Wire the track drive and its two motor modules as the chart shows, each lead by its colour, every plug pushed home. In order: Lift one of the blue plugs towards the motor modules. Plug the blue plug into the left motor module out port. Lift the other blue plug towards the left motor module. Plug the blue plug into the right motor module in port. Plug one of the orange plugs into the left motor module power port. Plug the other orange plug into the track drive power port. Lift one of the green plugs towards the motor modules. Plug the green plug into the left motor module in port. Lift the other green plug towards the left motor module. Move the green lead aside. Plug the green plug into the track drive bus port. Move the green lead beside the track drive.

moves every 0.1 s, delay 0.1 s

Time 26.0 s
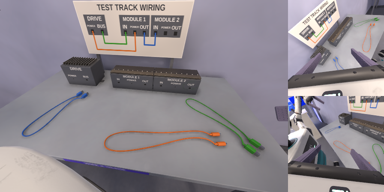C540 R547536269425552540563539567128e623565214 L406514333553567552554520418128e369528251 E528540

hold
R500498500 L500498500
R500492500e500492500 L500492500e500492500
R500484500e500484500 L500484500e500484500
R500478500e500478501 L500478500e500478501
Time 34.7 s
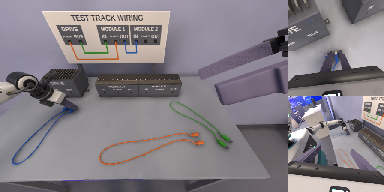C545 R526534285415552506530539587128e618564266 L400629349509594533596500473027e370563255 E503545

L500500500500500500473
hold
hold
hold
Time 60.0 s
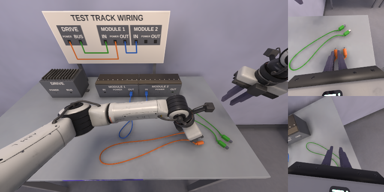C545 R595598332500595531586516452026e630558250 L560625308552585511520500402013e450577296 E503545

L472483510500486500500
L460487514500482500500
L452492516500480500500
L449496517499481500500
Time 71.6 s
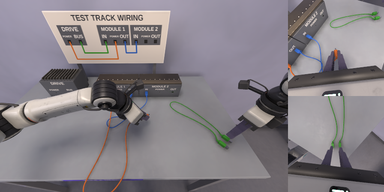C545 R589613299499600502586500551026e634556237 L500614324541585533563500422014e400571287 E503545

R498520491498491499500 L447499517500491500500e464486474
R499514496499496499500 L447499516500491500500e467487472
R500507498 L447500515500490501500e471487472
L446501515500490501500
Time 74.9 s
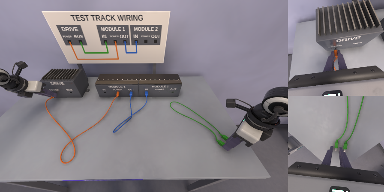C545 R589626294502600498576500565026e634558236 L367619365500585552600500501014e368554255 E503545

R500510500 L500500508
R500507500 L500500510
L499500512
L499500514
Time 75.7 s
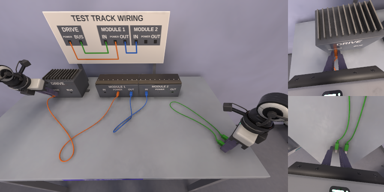C545 R589630294501600498576500565026e634560236 L368619368500586551600500500014e370556259 E503545

L500499498
L500499498
hold
hold
R500500500500500500474 L500499498500500500512
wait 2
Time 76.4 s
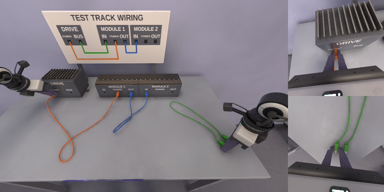C545 R589630294502600498576500564026e634560236 L368619367500585553600500501014e369555257 E503545

hold
hold
hold
hold
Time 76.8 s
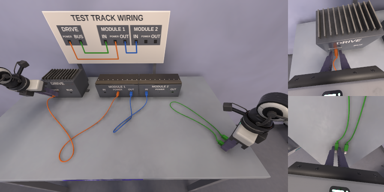C545 R589630294502600498576500564013e634560236 L367619367499585553600500501026e369555256 E503545

hold
hold
R500489500 L500488497
R500479502501499500500 L502476493500501499500
R500479513505494500500e501491503 L514473489498505497500
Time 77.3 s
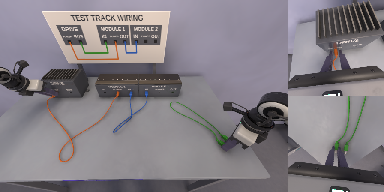C545 R589628294502600498576500565013e634559236 L368617366500585552600500501026e368555256 E503545

R498483528509488500500e499496507 L529477487495509495500
R497486543511484500500 L540480488493511493500
R495488551512483501500 L548482486493511492500
R490490554514482501500 L552485486494511493500
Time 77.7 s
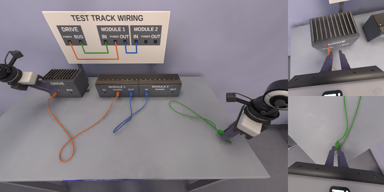C545 R588620306501600510565492575013e633558240 L379607361511588547599493490026e368552255 E503545

R485491554515482500500 L552487486494511494500
R477492551515482500500 L553489487494510493500
R470492547515481500500 L554491488494510493500
R462493539516480500500 L553493488495510494500
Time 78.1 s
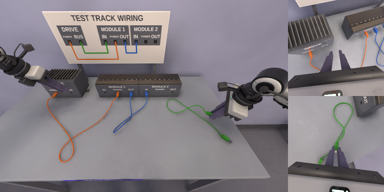C545 R581616329494596529543476587013e629563249 L402601355527589536595482475026e369552258 E503545

R456493532516480500500 L553493488495509494500
R450493523515480501500 L554494487495509494500
R447493515515480501500 L554496488495510494500
R446493507515481501500 L554497489494510493500
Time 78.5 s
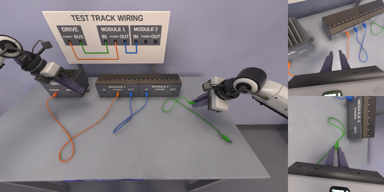C545 R563613343483587546515456588013e623567256 L425598349539589524589471464026e372554264 E503545

R445493501514482501500 L553497489494510493500
R445493495512483501500 L553498488495510493500e515504520
R446493490511484501500e489508510 L553499488495510494500
R447493486511485500500 L553500489495510494500
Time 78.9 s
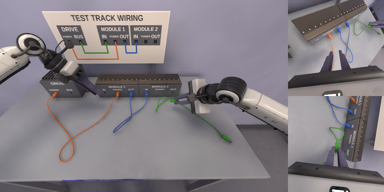C545 R539610344468576557492438578013e619572261 L449596344550586510579460454026e379556274 E503545

R449493484510486500500 L554501489494510493500
R455495484508489501500 L553503489494510493500
R463497485505492501500 L553504489495510493500
R475498489503495501500 L552505488495510493500
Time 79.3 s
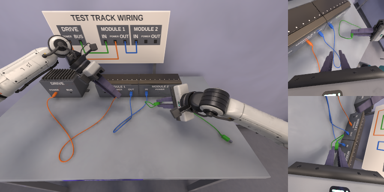C545 R517607338456567560478428565013e612577265 L473597339558581494567448447026e390560284 E503545

R485499494502497500500 L550506489494510493500
R493500498 L544508490495508494500
L537509491497506496500
L525508493499504497500
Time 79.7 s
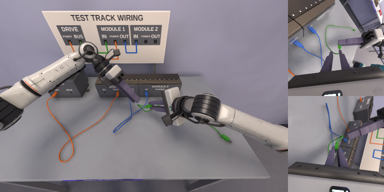C545 R509607335453565560474425561013e609579267 L494599334564574478553438443026e404565292 E503545

L515505496
L506503499
L501501500500500500500
L500500500
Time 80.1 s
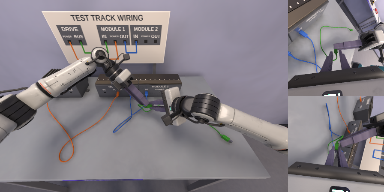C545 R509606335453565559474425561013e609579267 L502602332565572475549436441026e409567294 E503545

hold
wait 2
L504504499
L508508497500500499500
L510510496
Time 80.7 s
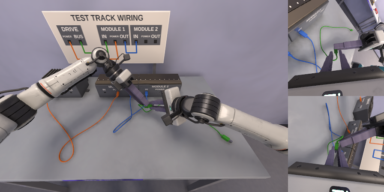C545 R509606335453565560474425561013e609579267 L503603332565572475549436441026e409567294 E503545

L508509497
L505505498
hold
hold
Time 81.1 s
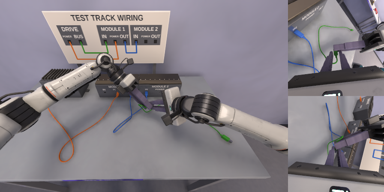C545 R509606335453565559474425561013e609579267 L506606330565571475549435441026e411569294 E503545

L500500500500500500474
hold
hold
hold
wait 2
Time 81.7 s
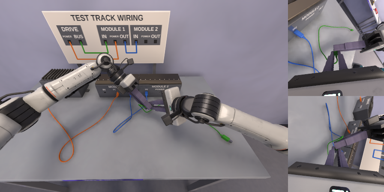C545 R509606335453565559474425561013e609579267 L506606330565572475549435441015e411569294 E503545

hold
hold
R500500500500500500510
hold
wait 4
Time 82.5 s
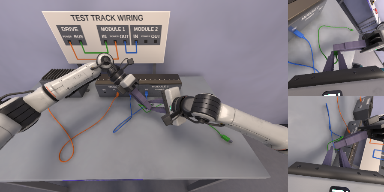C545 R509606335453565559474425561023e609579267 L506606330565571475549435441015e411569294 E503545

R501498498
R503495495
R507491492 L497500501501498501500
R509487489 L493501503502495503500
R508488490 L485503505504492506500
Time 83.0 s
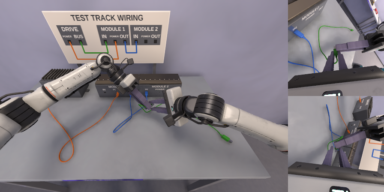C545 R510604333453565559474425561023e610578266 L506606330565572476550436442015e410569293 E503545

R504495495 L476504506507488508500
L466506508508485509500
L458507510508484510500
L453507511508483511500
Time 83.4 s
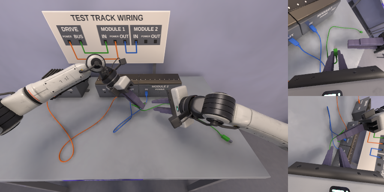C545 R513601330453565560475425561023e613576265 L496608333559580495566448446015e399566289 E503545

L451507512509483511500
L451508513509483511500
L451509514509483511500
L452510516509483512500
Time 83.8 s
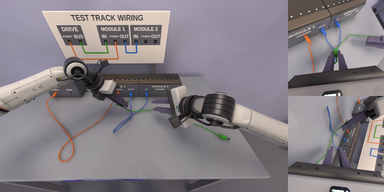C545 R513601330453565559474425561023e613576265 L475611339544588520586466461015e386562280 E503545

L454510518509483512500
L457510521509483511500
L459512524509483511500
L465512526508484510500
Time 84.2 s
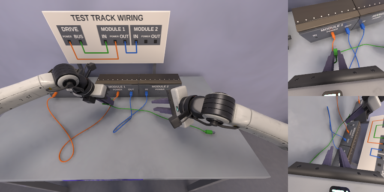C545 R513601330453565559474425561023e613576265 L454616347520589541597486481015e381561274 E503545

L474511528507488508500
L483509524505492506500
L491506517
L496503509501499501500
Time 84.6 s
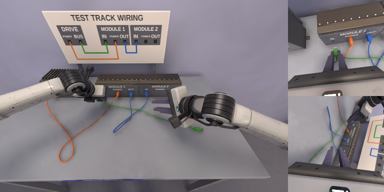C545 R513601330453565559474425562023e613576265 L442621358501586551600499499015e383563276 E503545

L499501504
hold
hold
hold
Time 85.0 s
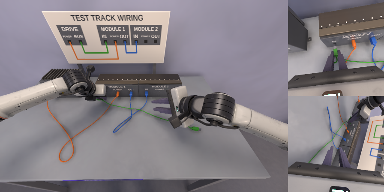C545 R512601330453565559474425561023e613576265 L441621361500585552600500500015e384564277 E503545

hold
L500500503
L501499506
L501499508e504498505
L500500507e503498504
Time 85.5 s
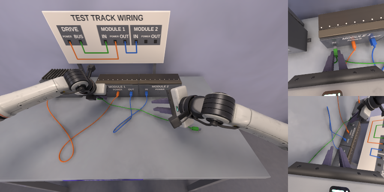C545 R512601330453565559474425561023e613576265 L442621362500585552600500500015e385564278 E503545

L500500507e503498504
L499500508
L500500509
R500500500 L500500512
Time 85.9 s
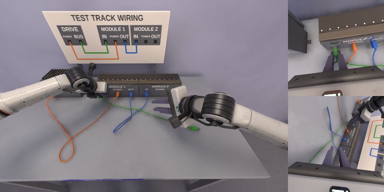C545 R513601330453565560474425561023e613576265 L441621365500586552600500500015e386563280 E503545

L500500512
L500500514
hold
L500500509
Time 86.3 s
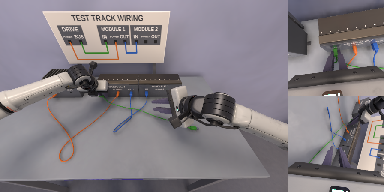C545 R513601330453565560475425561023e613576266 L442621368500586551600500500015e388563282 E503545

L500500504
L500500499
L500500498
hold
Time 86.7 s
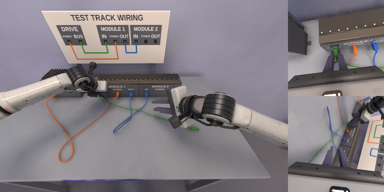C545 R513601330453565559474425562023e613576265 L441621367500585552600500500015e387563280 E503545

hold
L501500499500500500511
hold
hold
hold
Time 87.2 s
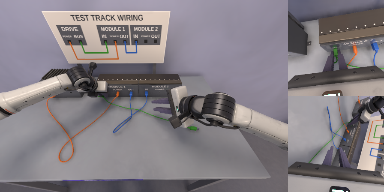C545 R513601330453565559474425561023e613576265 L442621367500585552600500500025e387563280 E503545

hold
L499500500
hold
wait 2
R505501499496502501504 L500487497
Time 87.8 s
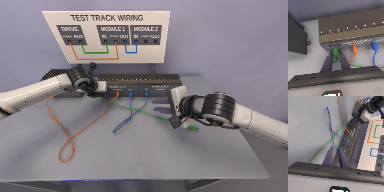C545 R513601330453565559474425561023e613576265 L442621367500585552600500500026e387563280 E503545

R512503497491505501500 L500477494
R524504494486507502500 L500482495
R534505491482509502500
R544506488479510502500
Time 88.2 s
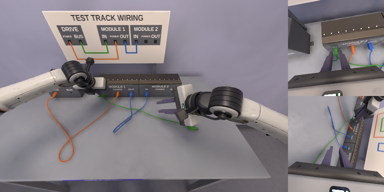C545 R520603328456573552482436575027e615574264 L442615365500585552600500500026e386561280 E503545

R549507486478510503500
R551509486477510503500
R550511486477511503500
R547515486477511503500
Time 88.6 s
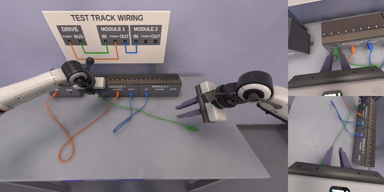C545 R542606322459585532498464593027e625567255 L441615365500585552600500500026e385561280 E503545

R543520487478510502500
R535524490481508502500
R525527493485507501500
R515523496491504500500
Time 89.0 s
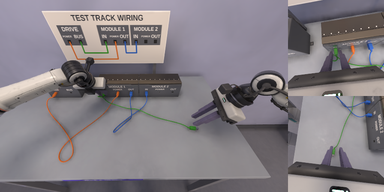C545 R559615317458590510513494599027e629564248 L441615365500585552600500500026e385561279 E503545

R507515498496502500500
R502507499
R501502500
hold
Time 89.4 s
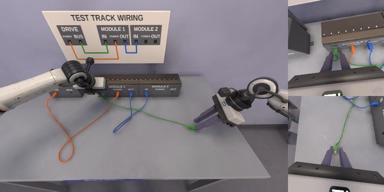C545 R562621316458590506516501599027e629566247 L441615365500585552600500500026e386561280 E503545

hold
hold
R500507500
R500514500
R500516500500499500500
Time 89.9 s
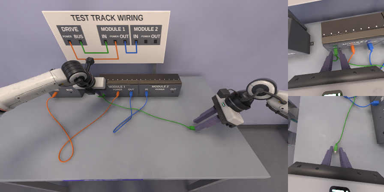C545 R562623316458591506516500599027e629566247 L442615365500585552600500500026e386561280 E503545

R500514500
R500510500
R500507500
hold
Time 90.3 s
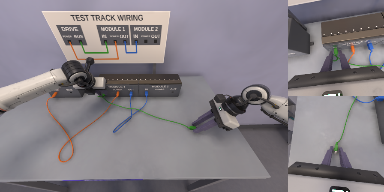C545 R562628316458591506515500599027e628568247 L442615365500585552600500500026e386561280 E503545

hold
R500500500500500500473
hold
hold
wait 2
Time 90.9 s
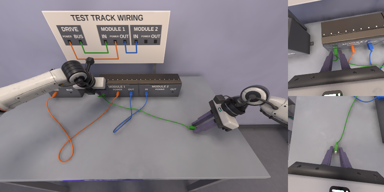C545 R562629316458591506515500599024e628568247 L441615365500585552600500500026e386561280 E503545

hold
hold
hold
R500489500 L502498497498501497500
R498479502501499500500 L505496495497502494500
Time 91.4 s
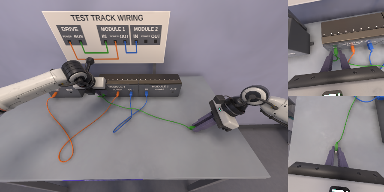C545 R562629316458591506515500599013e628568247 L442615365500585552600499500026e386561280 E503545

R492475509503493503500 L508493491497503490500
R483476517506486506500 L511490486495504488500
R473477526508482508500 L514485483494506486500
R465478532509481508500 L517482479494506485500
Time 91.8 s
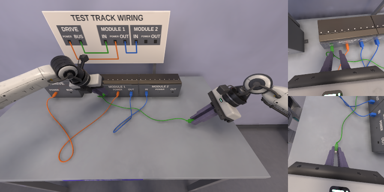C545 R557618321452588505501494600013e626567251 L446611360516587546599484495026e382560276 E503545

R459480533510480508500 L518481477494506484500
R456483531510480508500 L519480476494506484500
R453485527509481508500 L520480477494506484500
R451486524509481508500 L520482477494506484500
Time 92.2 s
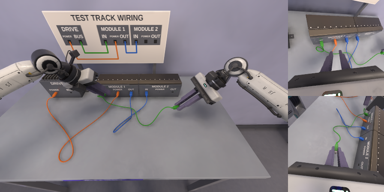C545 R538609335440580500472479594013e614570268 L454602350541584536591460489026e377558271 E503545

R449487520510481508500 L520484478493506484500
R448488515510481509500 L520485479493506485500
R447489510511480509500 L520486480494506485500
R446489506511479509500 L521488482494506484500
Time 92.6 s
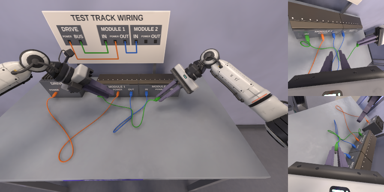C545 R516604343432572491449462577013e596570282 L463595340562575524578439487026e375558267 E503545

R445490500510479509500 L520492485495505486500
R447491495510480508500 L519496489496504489500
R454493492509483507500 L516499493497503492500
R462495490507486506500 L511502497498502496500
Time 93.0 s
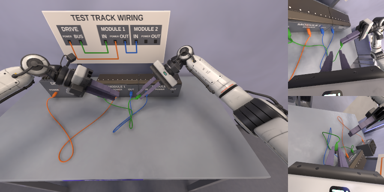C545 R492599342428566479434444551013e577568290 L471592334577563514564425487026e375561265 E503545

R474498491504491504500 L510505499e503501504
R485499494502496502500 L511508501
R493500497 L510507501
L507506501
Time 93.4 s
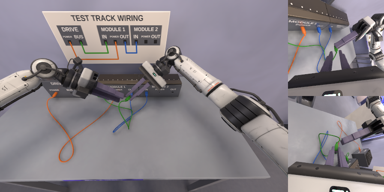C545 R482599339427563474432438540013e568567292 L476594334578561512562423487026e376563267 E503545

hold
hold
L500500500
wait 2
L505504501
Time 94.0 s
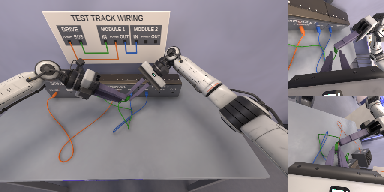C545 R481599339427563474432438540013e567567292 L477596334578561512563423487026e377564268 E503545

L509508501
L511509501
L509507502
L505504501500500499500
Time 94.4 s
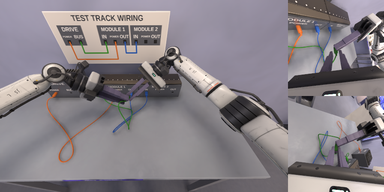C545 R481599339427563474432438540013e567567292 L481599334578561512563423487026e379565270 E503545

hold
hold
L500499500500500500474
hold
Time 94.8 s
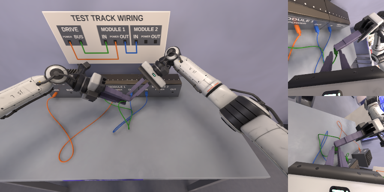C545 R482599339427563474432438540013e568567292 L482599335579561512562423487026e380566270 E503545

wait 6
R500500500500500500510
hold
hold
hold
hold
hold
